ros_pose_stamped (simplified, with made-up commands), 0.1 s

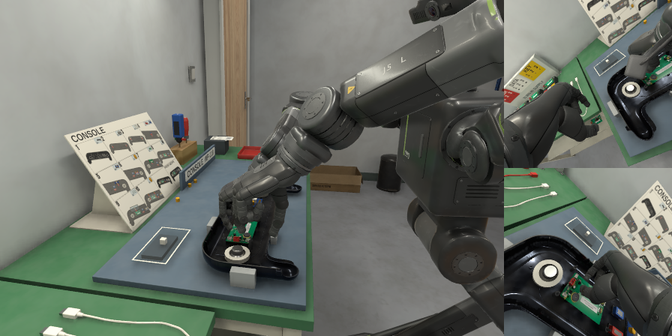R 505 123 58, 0 0 -100, 99 12 0, 4, tips 15 33 124, 16 60 125, 6 44 73, -10 40 65, -21 39 58. L 421 311 166, 0 0 -100, -100 0 0, 25, tips 15 -19 125, 15 -74 126, 7 -44 74, -10 -40 66, -21 -39 60. Base. Camera 354 758 428, 16 -93 -32, -98 -17 1
right_pose: {position: {x: 0.5050, y: 0.1234, z: 0.0579}, orientation: {x: -0.662, y: -0.749, z: 0.000, w: 0.001}}
right_gripper: {position: 0.0035}
right_thumb: {thumb_x: 0.0150, thumb_y: 0.0333, thumb_z: 0.1241}
right_index: {index_x: 0.0156, index_y: 0.0598, index_z: 0.1252}
right_middle: {middle_x: 0.0063, middle_y: 0.0439, middle_z: 0.0727}
right_ring: {ring_x: -0.0095, ring_y: 0.0401, ring_z: 0.0648}
right_little: {little_x: -0.0213, little_y: 0.0388, little_z: 0.0585}
left_pose: {position: {x: 0.4205, y: 0.3106, z: 0.1659}, orientation: {x: 0.705, y: -0.709, z: 0.002, w: 0.000}}
left_gripper: {position: 0.0246}
left_thumb: {thumb_x: 0.0150, thumb_y: -0.0194, thumb_z: 0.1246}
left_index: {index_x: 0.0151, index_y: -0.0745, index_z: 0.1256}
left_middle: {middle_x: 0.0066, middle_y: -0.0436, middle_z: 0.0741}
left_ring: {ring_x: -0.0097, ring_y: -0.0399, ring_z: 0.0659}
left_little: {little_x: -0.0213, little_y: -0.0392, little_z: 0.0598}
base: {forward: 0.0000, left: 0.0000, turn_left: 0.000}

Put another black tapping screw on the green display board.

right_pose: {position: {x: 0.5021, y: 0.0822, z: 0.0759}, orientation: {x: -0.666, y: -0.746, z: 0.001, w: 0.000}}
right_gripper: {position: 0.0053}
right_thumb: {thumb_x: 0.0158, thumb_y: 0.0326, thumb_z: 0.1242}
right_index: {index_x: 0.0154, index_y: 0.0609, index_z: 0.1253}
right_middle: {middle_x: 0.0063, middle_y: 0.0439, middle_z: 0.0729}
right_ring: {ring_x: -0.0095, ring_y: 0.0401, ring_z: 0.0658}
right_little: {little_x: -0.0207, little_y: 0.0391, little_z: 0.0593}
left_pose: {position: {x: 0.4203, y: 0.3107, z: 0.1660}, orientation: {x: 0.705, y: -0.709, z: 0.002, w: -0.001}}
left_gripper: {position: 0.0247}
left_thumb: {thumb_x: 0.0148, thumb_y: -0.0197, thumb_z: 0.1248}
left_index: {index_x: 0.0151, index_y: -0.0750, index_z: 0.1257}
left_middle: {middle_x: 0.0066, middle_y: -0.0435, middle_z: 0.0737}
left_ring: {ring_x: -0.0098, ring_y: -0.0401, ring_z: 0.0653}
left_little: {little_x: -0.0212, little_y: -0.0392, little_z: 0.0598}
base: {forward: 0.0000, left: 0.0001, turn_left: 0.000}
